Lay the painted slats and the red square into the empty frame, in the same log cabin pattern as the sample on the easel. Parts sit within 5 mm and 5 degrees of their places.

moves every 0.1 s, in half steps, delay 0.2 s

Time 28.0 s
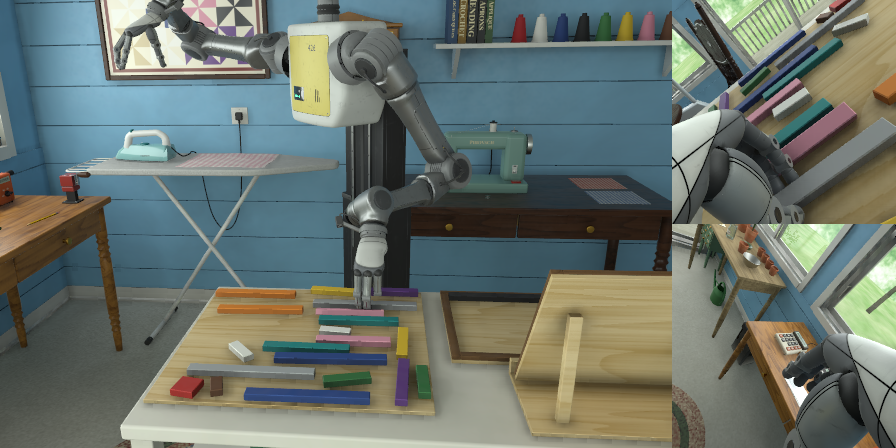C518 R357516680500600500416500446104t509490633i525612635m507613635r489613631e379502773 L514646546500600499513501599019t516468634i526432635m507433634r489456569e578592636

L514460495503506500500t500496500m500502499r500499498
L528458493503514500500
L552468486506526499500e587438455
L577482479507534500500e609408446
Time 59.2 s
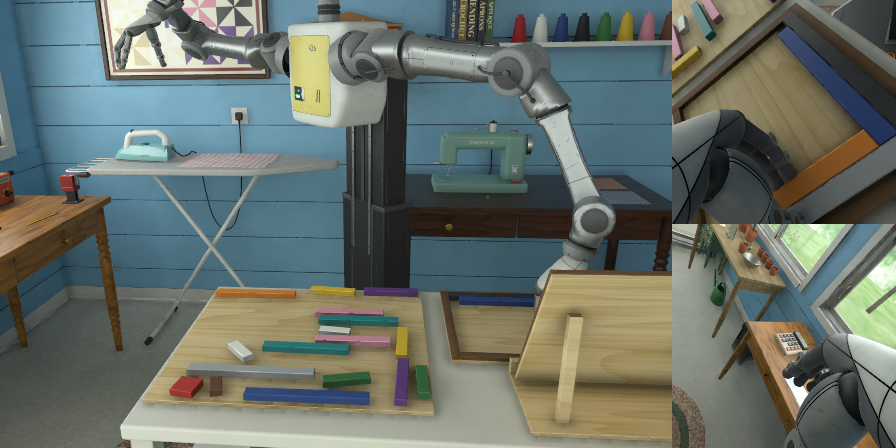C518 R357515680500600500416500446104t509490633i525612635m507613635r489613631e379502773 L620644518537593495592463491030t515472635i526426635m507426636r489456570e596519554

L492500504
L493490502
L494480501500502500500
L489474502499506502500r500500501
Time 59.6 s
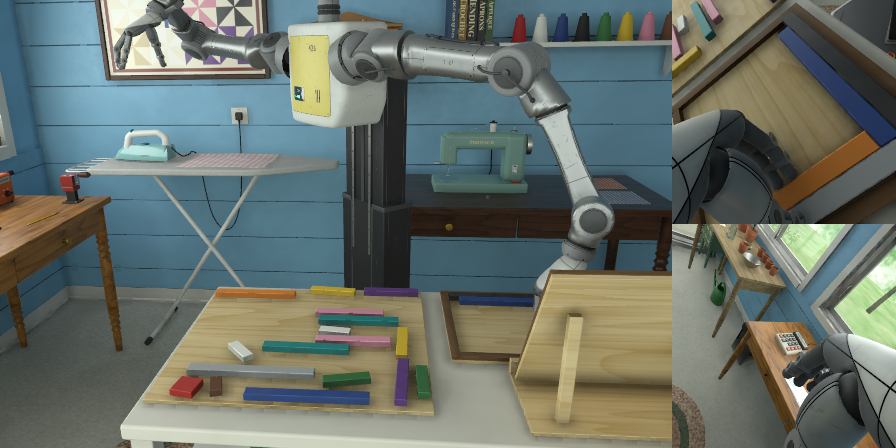C518 R357515680500600500416500446104t509490633i525612635m507613635r489613631e379502773 L619644518537593495592463491029t515472635i526427635m507427635r489456570e595517553

L476474505500512503500
L455480507501522506500
L436490510501532508500
L420496508503536510500
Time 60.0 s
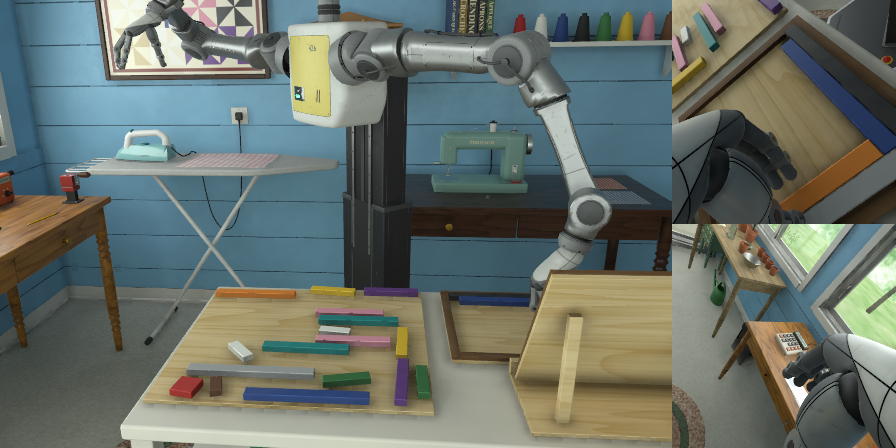C518 R357515680500600500416500446104t509490633i525612635m507613635r489613631e379502773 L615638518536593493592464486029t515472635i526427635m507427635r489456571e593510551

L412498508504536508500
L410500508506536509500
L411500509506536509500
L410500511506536509500
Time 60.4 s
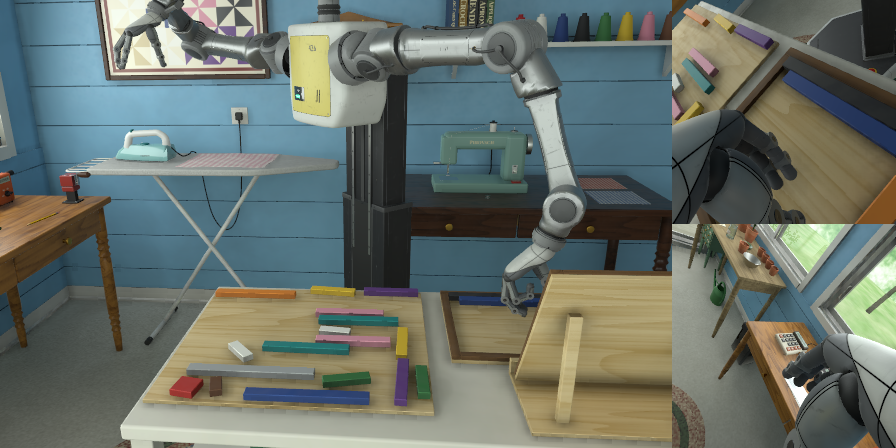C518 R357515680500600500416500446104t509490633i525612635m507613635r489613631e379502773 L598637519528595486587469462029t515472635i526427635m507427635r489456571e589506548

L410500508506536509500
L410502508507536508500
L411502509507536508500
L412500508508536506500
